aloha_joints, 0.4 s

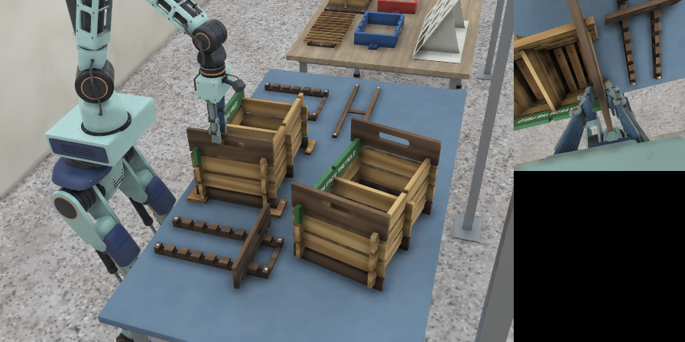R joints -31 10 -36 117 6 57 -9, 413 -20 1048, -2 -1 -100, 2 -100 1, 26. Torso joints 373. Base. Camera 1044 -1219 1944, -32 72 -61, 93 35 -7
[-0.539, 0.167, -0.633, 2.042, 0.100, 0.989, -0.161, 0.19, 0.373, 0.000, 0.000, 0.000]

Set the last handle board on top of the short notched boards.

[-0.536, 0.134, -0.646, 1.952, 0.074, 1.106, -0.080, 0.19, 0.373, 0.000, 0.000, 0.000]
